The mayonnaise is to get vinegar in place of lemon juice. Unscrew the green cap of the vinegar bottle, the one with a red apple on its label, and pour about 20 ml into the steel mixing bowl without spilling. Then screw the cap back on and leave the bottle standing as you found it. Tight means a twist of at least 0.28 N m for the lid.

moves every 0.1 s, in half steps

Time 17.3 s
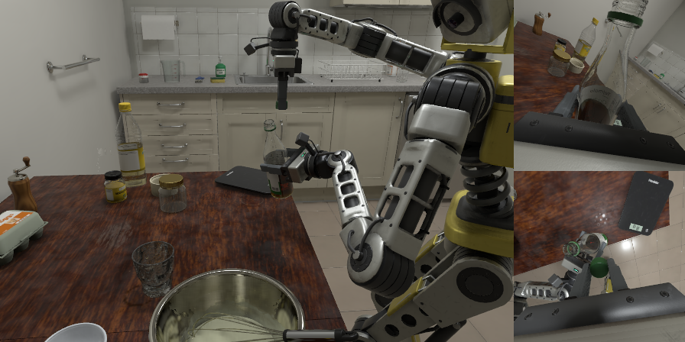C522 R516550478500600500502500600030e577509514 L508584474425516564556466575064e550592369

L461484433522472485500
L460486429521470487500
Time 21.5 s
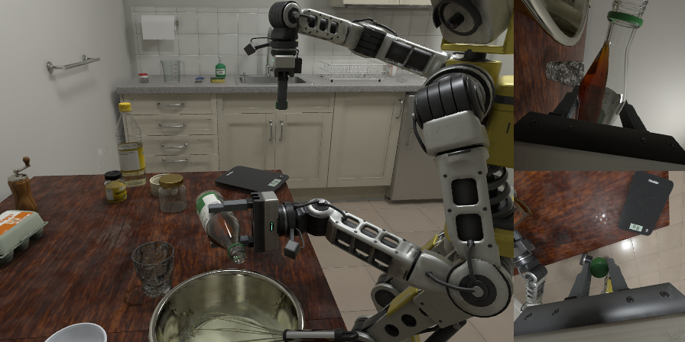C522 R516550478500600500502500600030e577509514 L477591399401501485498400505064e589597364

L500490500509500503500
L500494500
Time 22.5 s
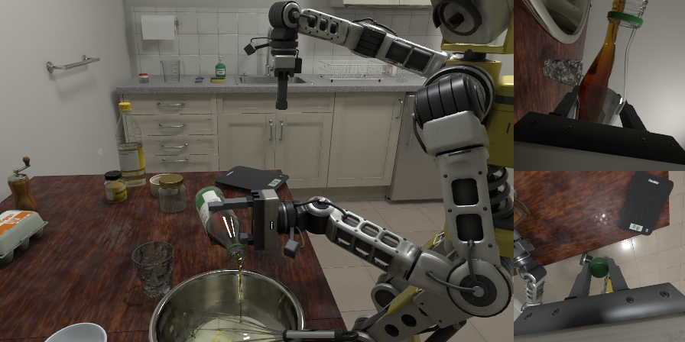C522 R516550478500600500502500600030e577509514 L477590399401501485499400501064e589597364

hold
hold
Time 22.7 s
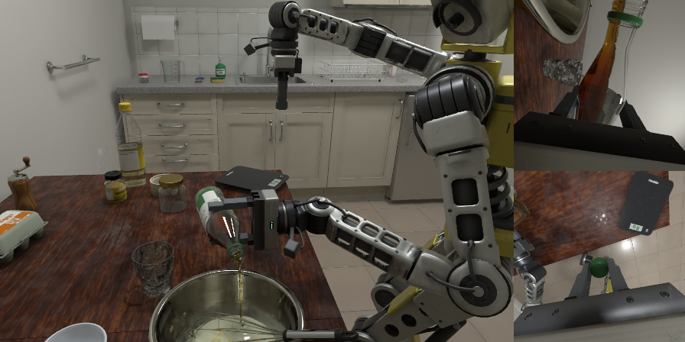C522 R516550478500600500502500600030e577509514 L477590399401501485499400501064e589597364

hold
L500500500499500501500
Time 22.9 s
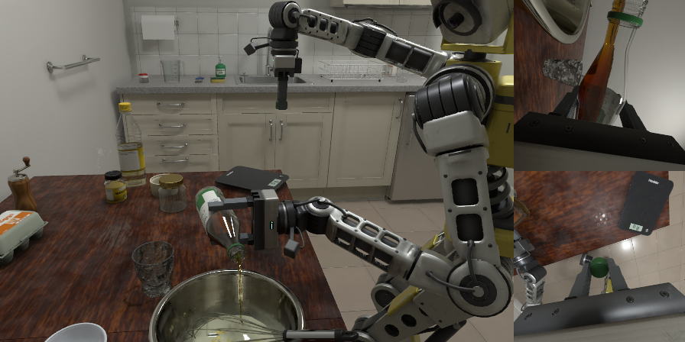C522 R516550478500600500502500600030e577509514 L477590399401501485499400502064e589597364

L500502500497500500500
L501504501493500499500
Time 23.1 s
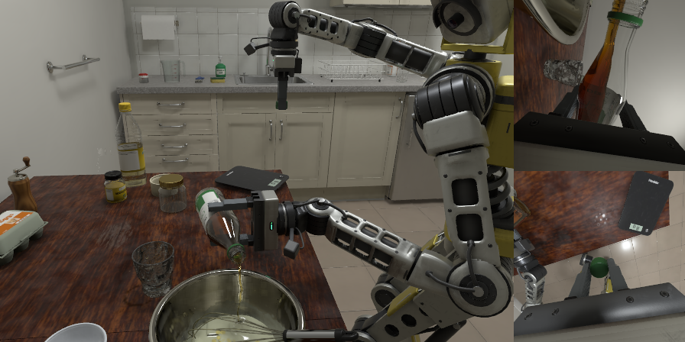C522 R516550478500600500502500600030e577509514 L477591399401501485499400503064e589597364

L501506501487500496500
L500502500481500493500
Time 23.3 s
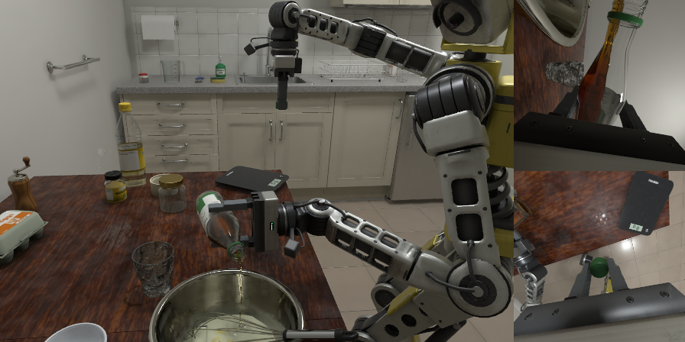C522 R516550478500600500502500600030e577509514 L477591399401502485497400509064e588597364

L501496499477500492500
L503484500473500491500
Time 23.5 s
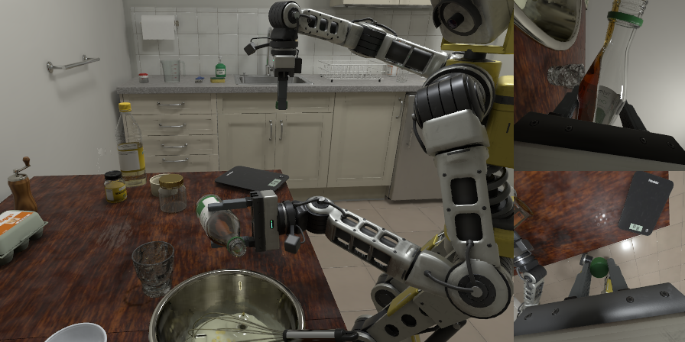C522 R516550478500600500502500600030e577509514 L477591399401504484494402519064e587596362

L504474504470502491500
L508470518469508490500
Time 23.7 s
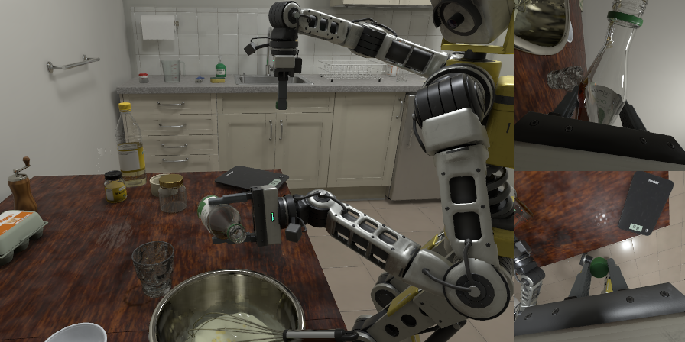C522 R516550478500600500502500600030e577509514 L477588399401506485490405530064e585595359

L512472534470512491500
L516476551472518495500
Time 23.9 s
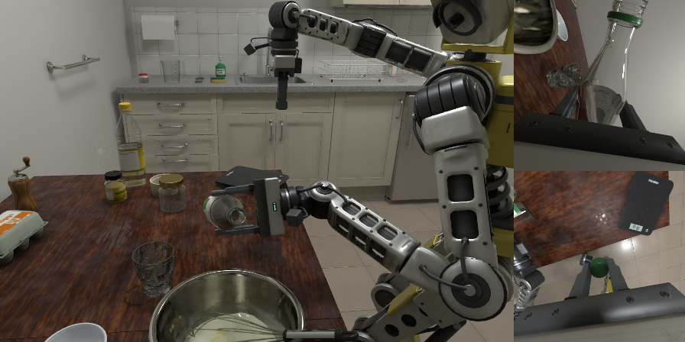C522 R516550478500600500502500600030e577509514 L479585404401508489489410542064e582593357

L519478565473522496500
L523480574474524495500
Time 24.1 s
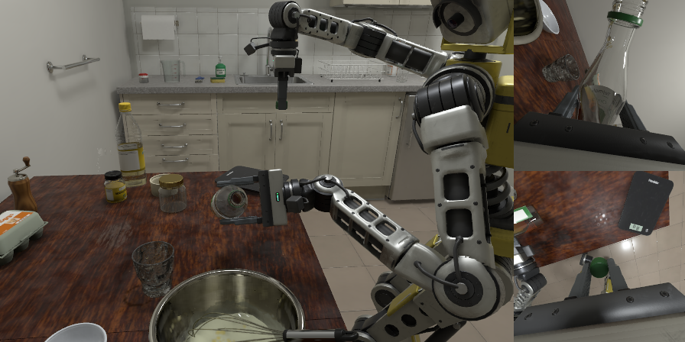C522 R516550478500600500502500600030e577509514 L481583411400509497491415552064e579592355

L525480581476524496500
L526484586479526499500
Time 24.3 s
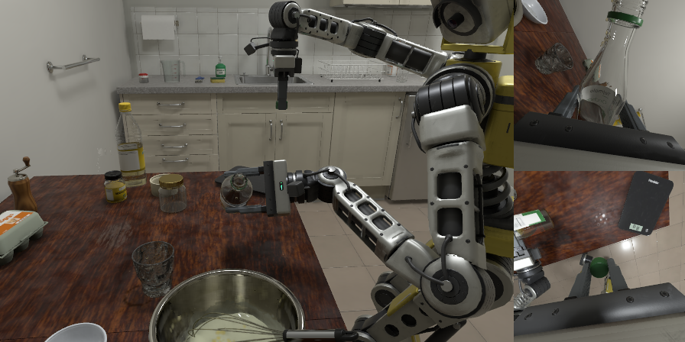C522 R516550478500600500502500600030e577509514 L484582420401510505495420560064e575591356

L528486587480526501500
L528490584480528501500
